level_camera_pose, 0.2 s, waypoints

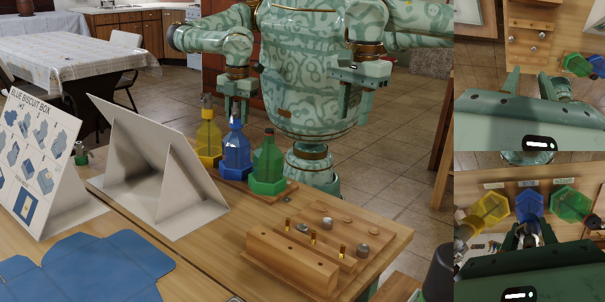R 31 397 1097, 0 100 -1, 82 0 -57, 40. L 264 283 799, -2 100 0, -62 -1 78, 39. Base. Camera 590, 0 42 91, 100 -1 0
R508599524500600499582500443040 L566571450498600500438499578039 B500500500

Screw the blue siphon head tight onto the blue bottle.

R508599524499600499550499413031
